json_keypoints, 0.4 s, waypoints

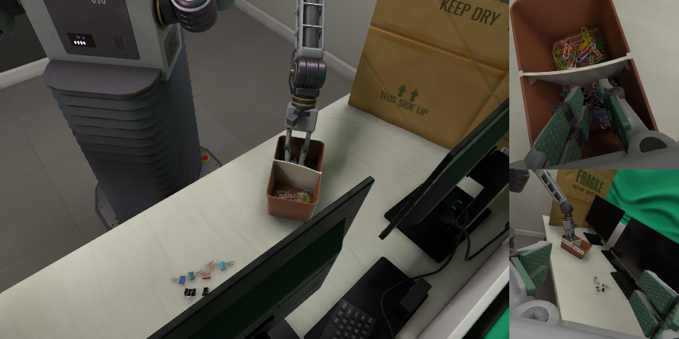R 530 -34 390, -21 94 -25, 96 25 11, 112. L 251 556 80, 44 -3 -90, -9 -100 -1, 25. Camera 925 502 833, -63 -5 -77, -11 99 2
{"right": {"points": [555.2, -147.3, 420.8, 466.2, -50.4, 383.2, 593.2, -17.8, 397.7]}, "left": {"points": [198.4, 560.5, 187.9, 248.7, 534.2, 79.8, 252.8, 578.7, 80.1]}}

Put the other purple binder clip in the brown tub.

{"right": {"points": [554.8, -148.5, 420.9, 465.8, -51.5, 383.3, 592.8, -19.0, 398.0]}, "left": {"points": [206.5, 566.7, 275.4, 263.4, 539.4, 170.9, 267.4, 583.9, 171.0]}}
